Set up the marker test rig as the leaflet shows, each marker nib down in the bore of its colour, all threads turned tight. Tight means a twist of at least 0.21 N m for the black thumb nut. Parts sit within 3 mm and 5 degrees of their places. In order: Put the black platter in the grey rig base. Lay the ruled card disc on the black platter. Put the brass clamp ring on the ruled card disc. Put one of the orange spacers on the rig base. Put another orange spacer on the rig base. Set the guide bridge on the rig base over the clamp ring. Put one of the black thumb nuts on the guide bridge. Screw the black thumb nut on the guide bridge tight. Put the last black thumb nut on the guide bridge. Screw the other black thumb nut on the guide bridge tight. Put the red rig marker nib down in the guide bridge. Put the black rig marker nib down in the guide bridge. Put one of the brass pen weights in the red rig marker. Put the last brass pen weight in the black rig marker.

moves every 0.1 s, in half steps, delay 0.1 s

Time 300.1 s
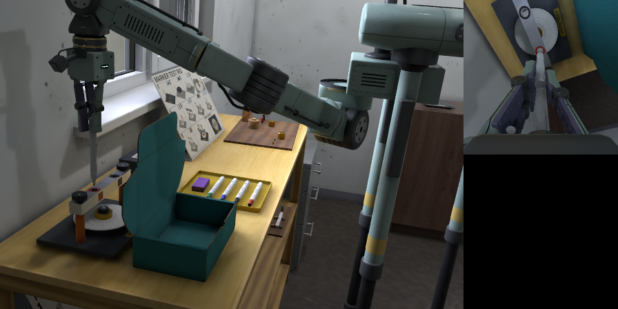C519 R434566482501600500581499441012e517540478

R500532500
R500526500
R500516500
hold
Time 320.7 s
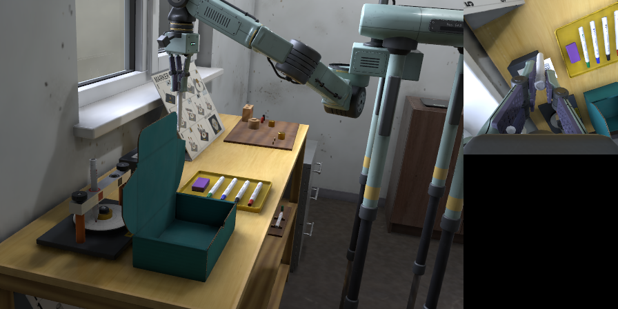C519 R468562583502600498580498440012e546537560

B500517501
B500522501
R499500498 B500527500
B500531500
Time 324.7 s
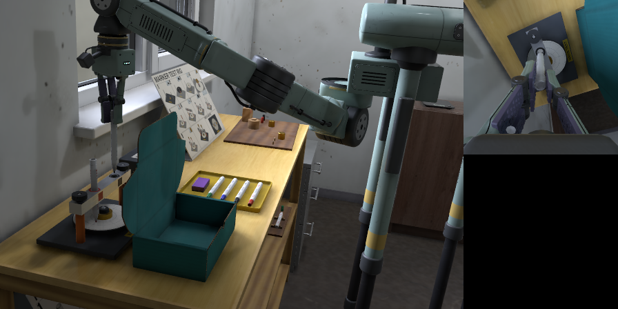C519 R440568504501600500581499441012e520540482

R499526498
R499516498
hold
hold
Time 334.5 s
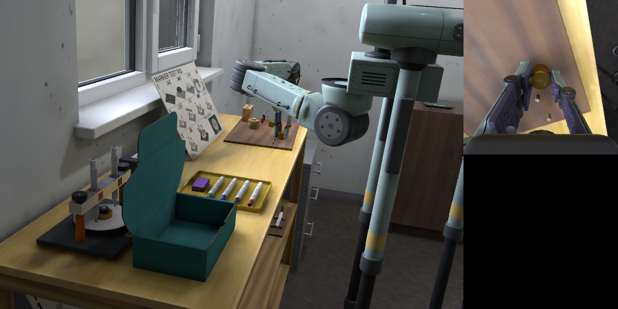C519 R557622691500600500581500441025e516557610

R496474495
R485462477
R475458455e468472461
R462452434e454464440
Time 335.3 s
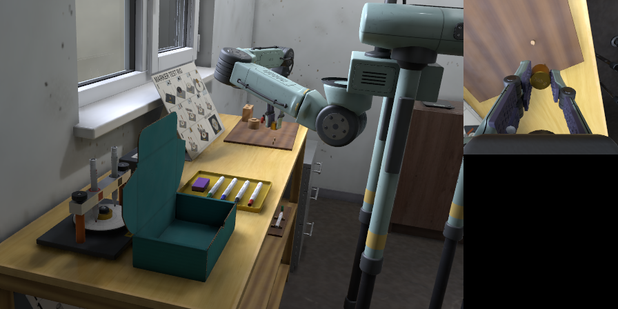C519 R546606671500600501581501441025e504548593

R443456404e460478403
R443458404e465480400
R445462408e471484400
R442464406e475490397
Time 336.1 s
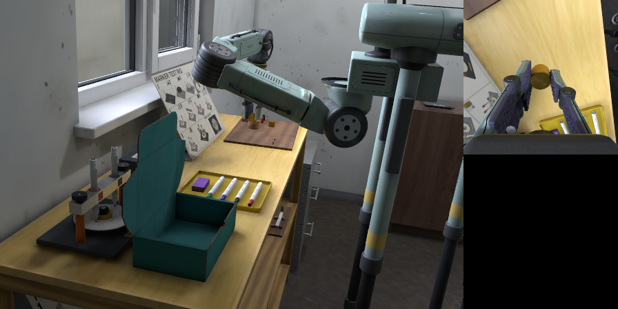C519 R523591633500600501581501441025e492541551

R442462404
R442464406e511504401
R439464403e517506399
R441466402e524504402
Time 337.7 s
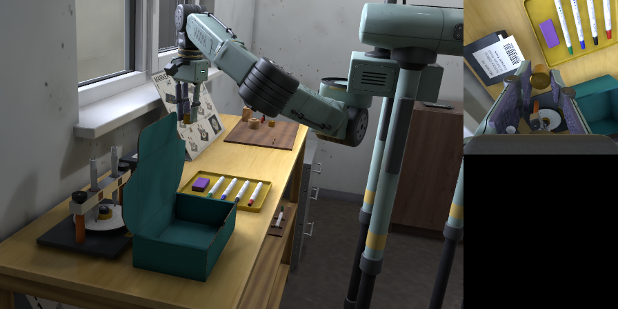C519 R475576552501600501581500441025e522541480

R440498401e538486479
R440494401e529490484
R440494401e515504487
R439494401e506510492
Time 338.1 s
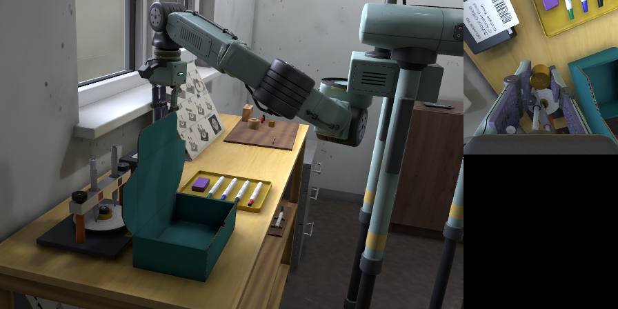C519 R463575531501600501581500441025e529540475

R440496401e501510496
R439496401e496510499
R439496401e489506505
R439498403e484502511
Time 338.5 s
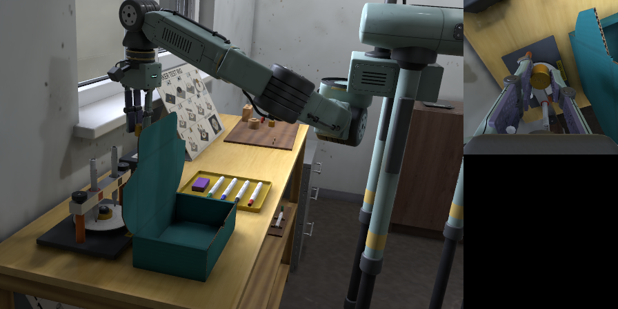C519 R451574510501600501581500441025e529542474

R441498402e479504514
R446500412e476500519
R454504426
R467508451
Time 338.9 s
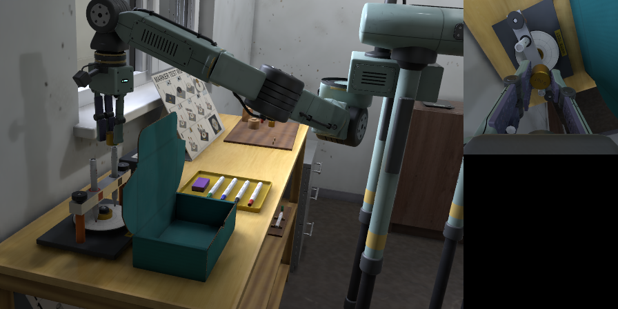C519 R440574491501600501581500441025e525543477

R479510471
R488506489
R495502497
hold
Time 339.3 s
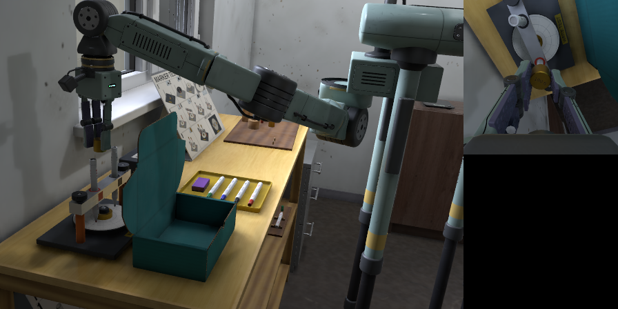C519 R436575485500600500581500441025e522544479

hold
hold
R497500497
R494502493
R493502491
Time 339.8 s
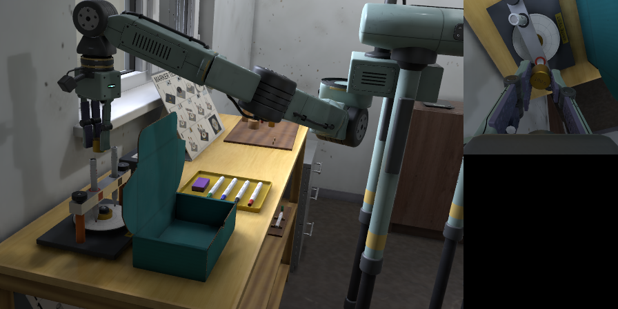C519 R436575484500600500581500441025e521544479

R493502491
R493502490
R493504491
R495506491
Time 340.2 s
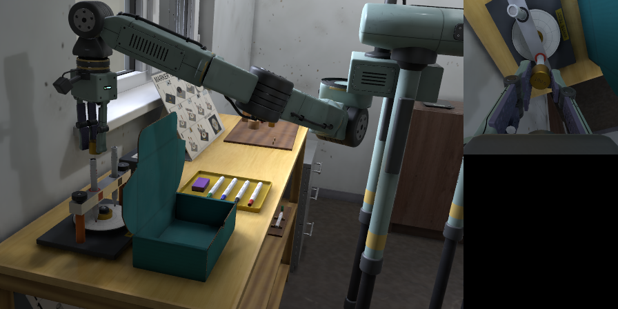C519 R435576482500600500581500441025e520544480

R496508493
R496510495
R498510499
R500510500
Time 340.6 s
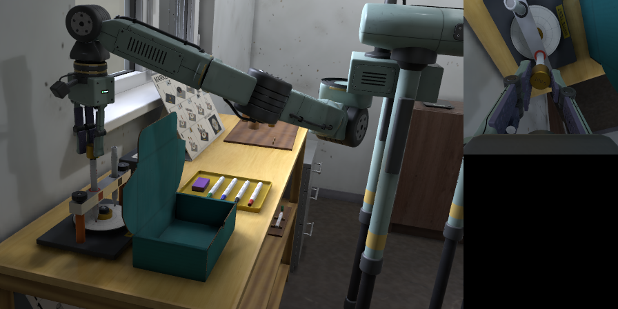C519 R434578481500600500581500441025e519545480

R500510500
R500512500
R502512501
R503510503
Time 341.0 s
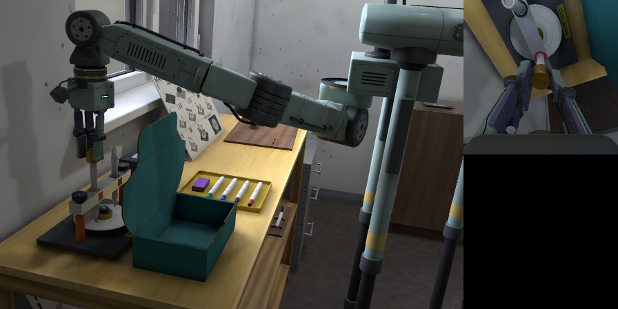C519 R434581481500600500581500441025e520547480

R504508505
R504508505
R502506501500500500513
hold
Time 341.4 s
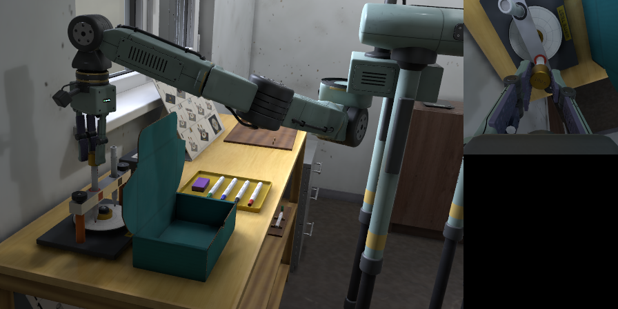C519 R435582482500600500581500441025e521548478

hold
hold
hold
hold
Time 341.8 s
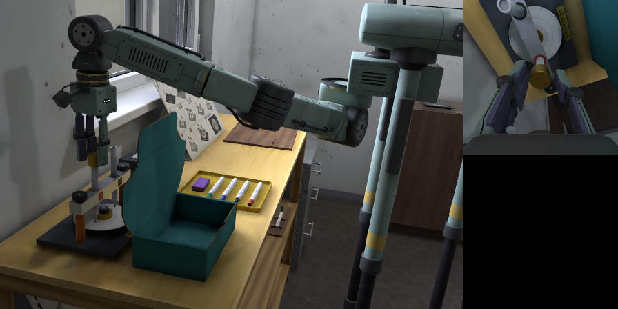C519 R435582482500600500581500441039e521548478

R500486500e501486504
R500472500500500500503
R502464506
R506466515
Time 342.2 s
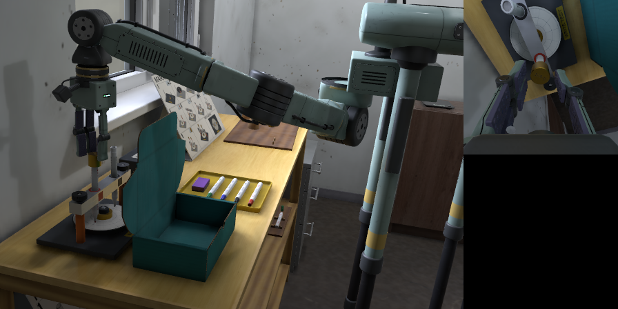C519 R435579482500600500581500441041e521546479

R517476539
R531486564e521488488
R541494584
R548496596
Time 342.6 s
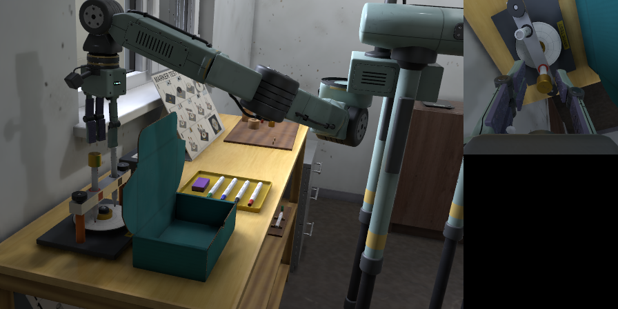C519 R439575491500600500581500441042e522543479

R550500602e517500487
R549502600e510496493
R549504605e506496498
R550504604e499494504
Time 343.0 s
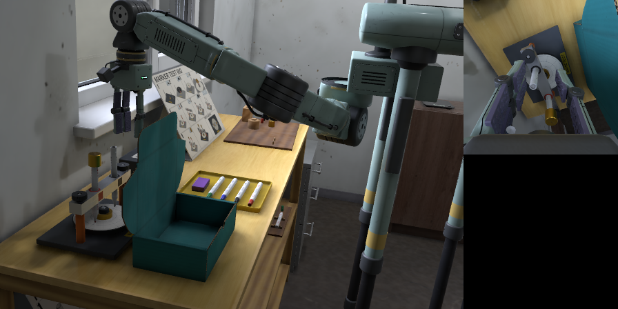C519 R449575512500600499581500441042e526543476

R550504602e494492508
R550504604e489492512
R548504603e484490517
R548504603e481488522
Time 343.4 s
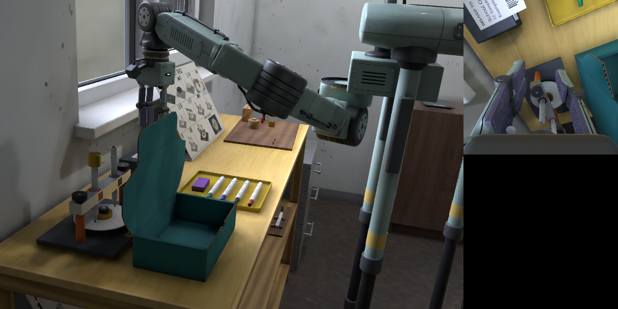C519 R459575533500600499581500441042e525541477

R548502603e477486527
R550502604e472484533
R550502602e471482537
R550502604e468480542
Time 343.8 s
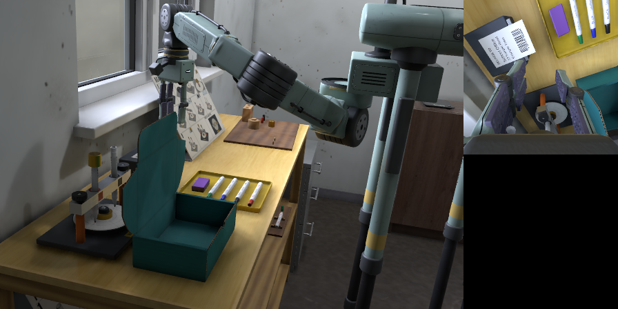C519 R469576554500600499581500441042e521538483

R550502602e468478549
R547502601e467478553
R549504605e455496561
R548506603e446512565
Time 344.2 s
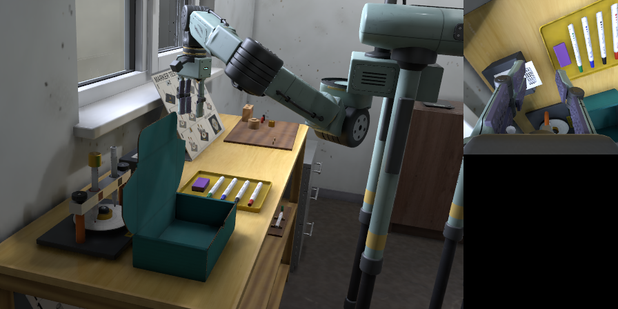C519 R478576573500600499581500441042e514533493

R549508600e453506568
R549510600e461496574
R550514602e453512582
R549518600e454518588
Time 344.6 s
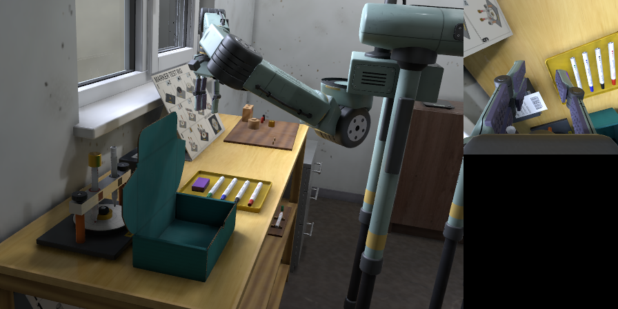C519 R489578597500600499581500441042e504533507

R549522600e465508589
R548524596e478494590
R549526600e474512597
R549530600e472528599
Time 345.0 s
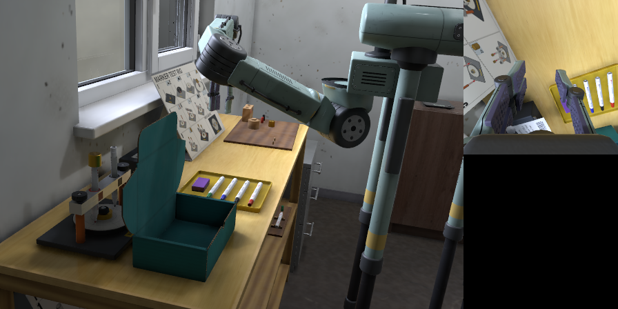C519 R499583617500600499581499441042e497535526

R549532598
R548530595
R550530596
R548532596e508508600
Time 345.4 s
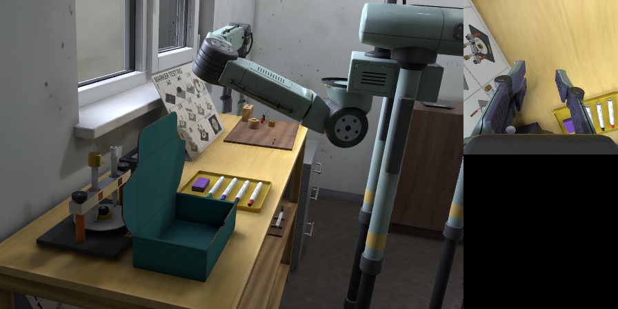C519 R509589637500600499581499441042e493539547

R549532598e514508600
R548530596e520508598
R551530598e527512601
R549530598e532514599
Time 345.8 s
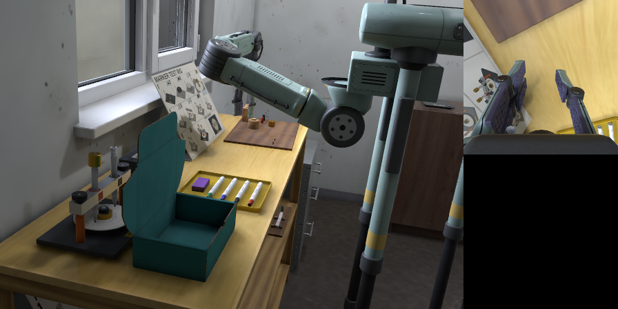C519 R519596658500600499581499441042e495541568

R546530597e536520596
R546530597e541522594
R549532598e550522594
R547530599e557524592
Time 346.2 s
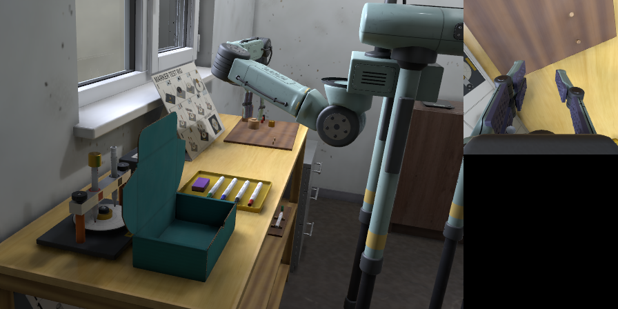C519 R529602678501600499581499441042e502545589

R546528597e563526588
R548530595e571526588
R541526586
R535522571
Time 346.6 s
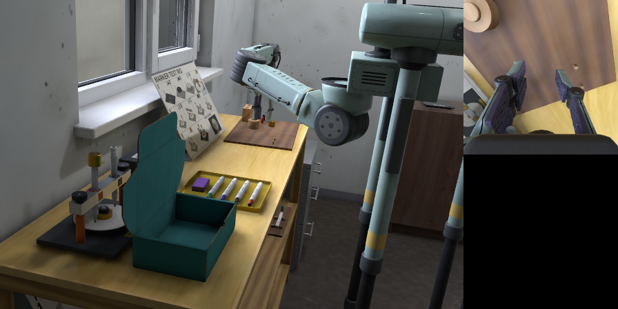C519 R539608698501600499581499441042e516550608

R523516552
R514510534
R502504516
hold
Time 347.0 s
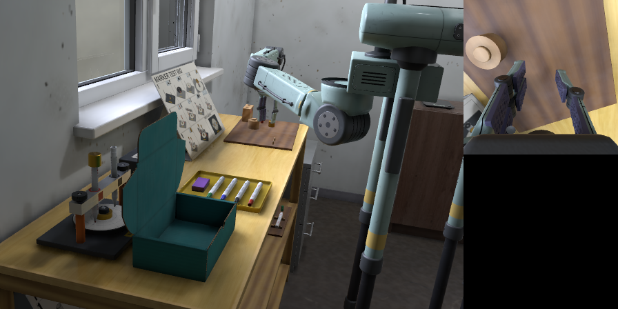C519 R544611707500600499581499441042e527554618

hold
hold
hold
hold
B500498500
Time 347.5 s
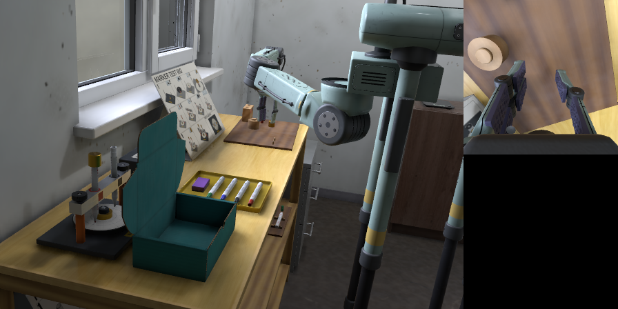C519 R543611708500600500581500441042e527555619

B500492500
B500483499
B501474499
B501467499
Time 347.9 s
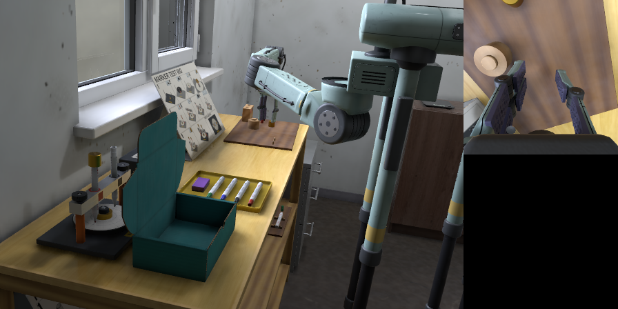C519 R545611712500600500581500441042e528555622

B501463499
B500461499
B500464499
B500469499
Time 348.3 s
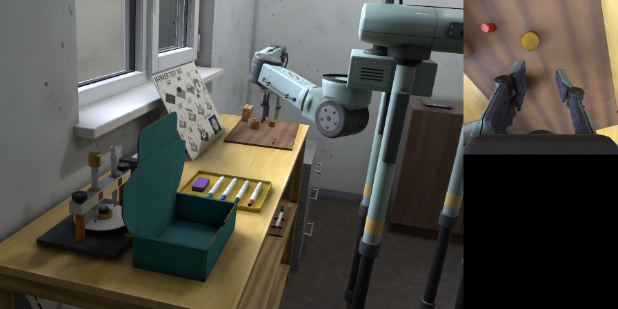C519 R549611727500600500580500441042e531555636

B501476499
B501485500
hold
hold
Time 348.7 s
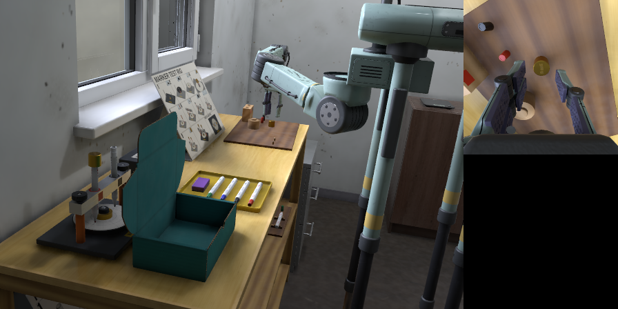C519 R551612736500600500580500440042e534555647

hold
hold
hold
hold
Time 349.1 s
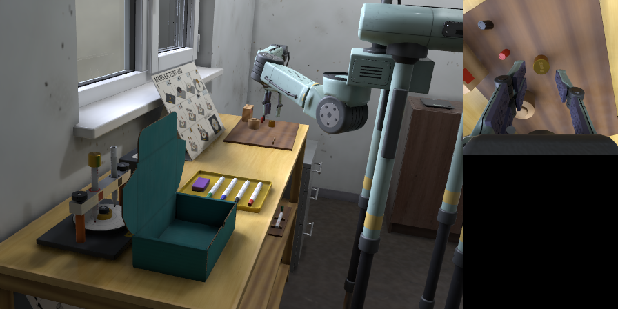C519 R551611736500600500580500440042e534555647

R500502500
R501514502
R502530501
R502540501
R502544499
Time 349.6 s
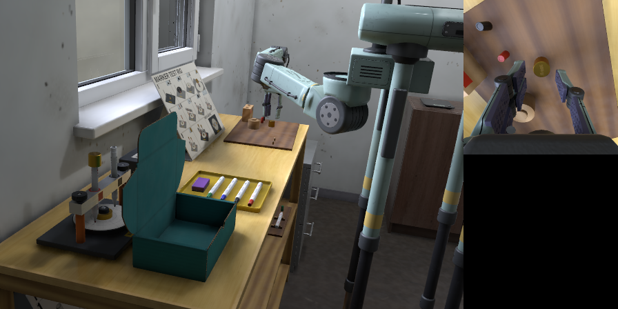C519 R551614736500600500580500440042e534556647

R500534500
R500522500
hold
R500502500
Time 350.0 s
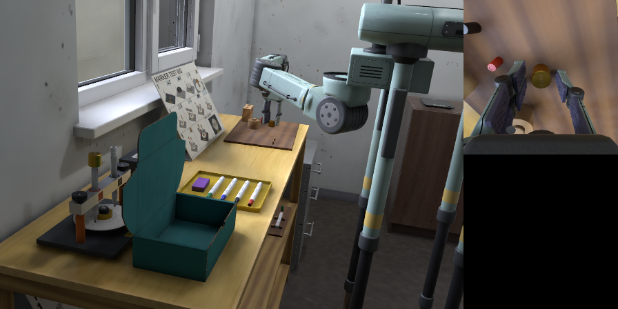C519 R551621736500600500580500440042e533560647

R500500500500500500473
hold
R500500500
hold
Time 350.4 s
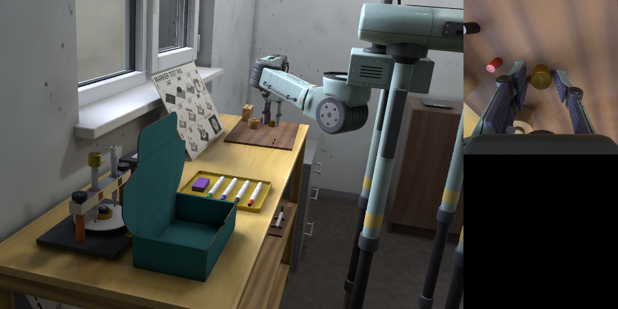C519 R551622736500600500580500441036e533560647

hold
hold
hold
hold
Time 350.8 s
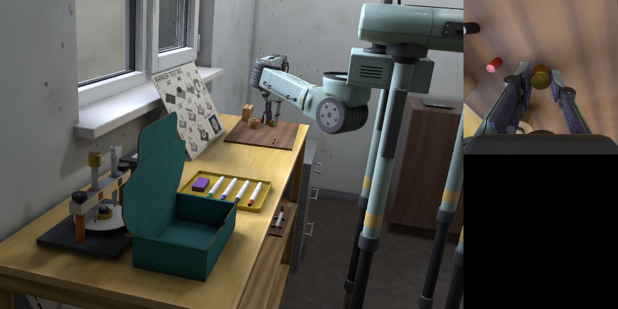C519 R551622736500600500580500440025e533560647

R500488500
R498476494
R490468474e475472478
R482466451
R471466427
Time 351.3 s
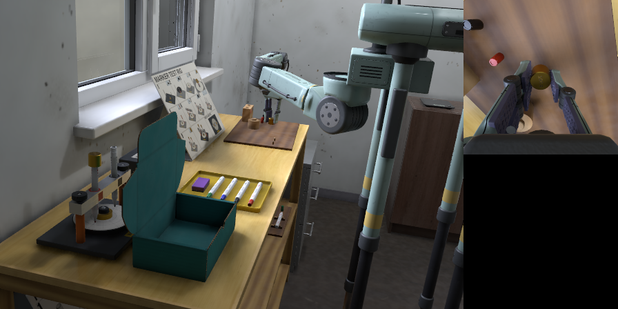C519 R550618734500600500580500440025e531558645

R467466412e427470425
R461468401e425470413
R458468398e432470409
R457470394498502499500e437474404
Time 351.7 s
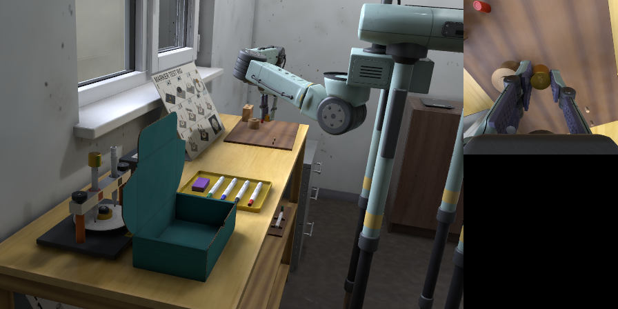C519 R544611717500600501580501440025e516551630

R455474394e445476403
R453476393e450480396
R451478395e458482398
R447480394e464486394
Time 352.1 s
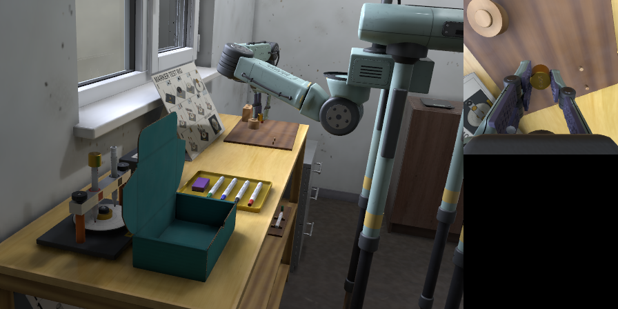C519 R535606696500600501580501440025e505546610

R446482399e472488394
R444484397
R444482397
R446482397e489500389
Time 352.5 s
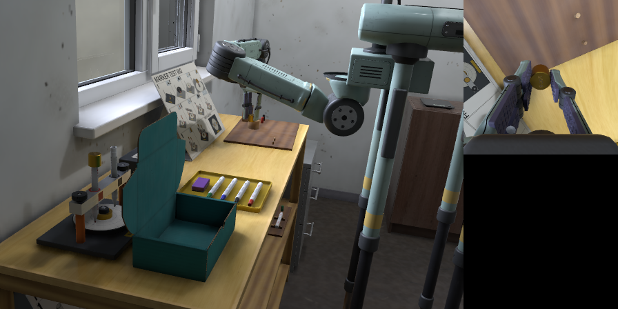C519 R524602674500600501580501440025e498543587

R448482396e498494384
R447482394e505498386
R447480394e511506391
R447480394e517508391
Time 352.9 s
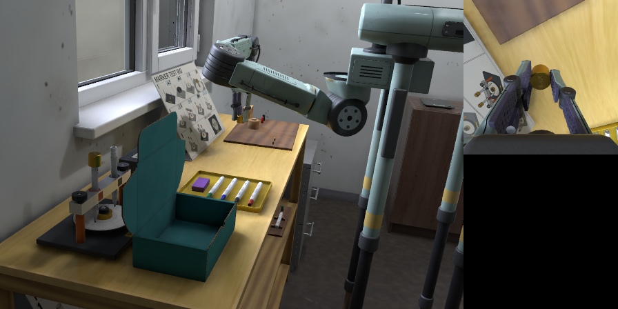C519 R514598653500600501580500440025e498543564

R448480398e523508398
R448482398e528512401
R446482397e533514403
R446484397e538512408
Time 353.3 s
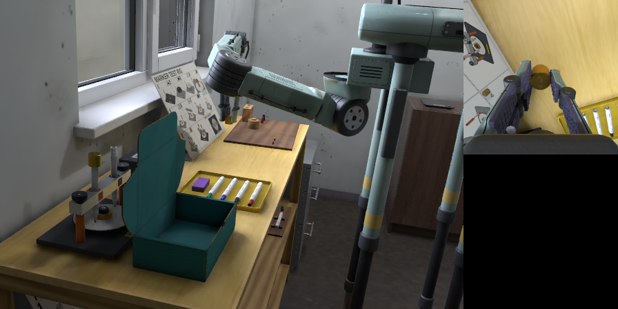C519 R503594632500600500580500440025e502546542

R446482397e540514416
R446482397e546508420
R446482399e558482425
R448482396e559480431
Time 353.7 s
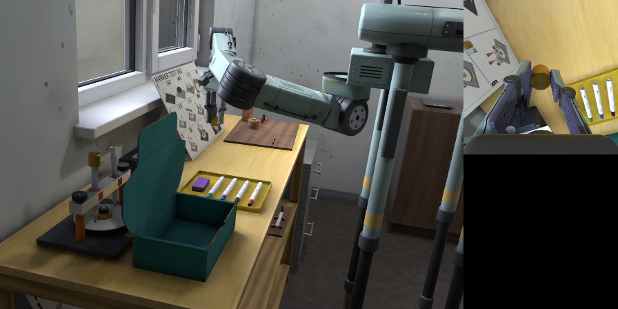C519 R493591610500600501580500440025e511548524

R448480396e553496439
R449482400e545508448
R446484397e554482456
R448482398e552476462
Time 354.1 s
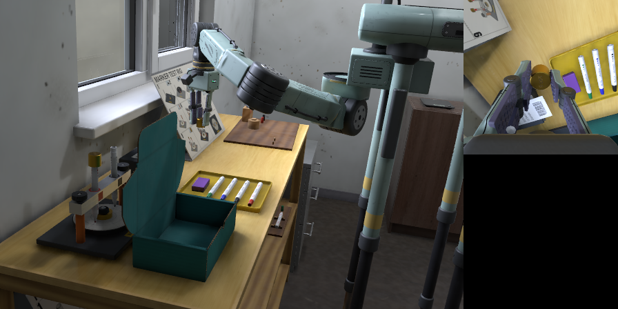C519 R482587589501600500580500440025e522547511

R448480396e543490467
R448482398e530506473
R446482397e525508478
R448482398e518506484
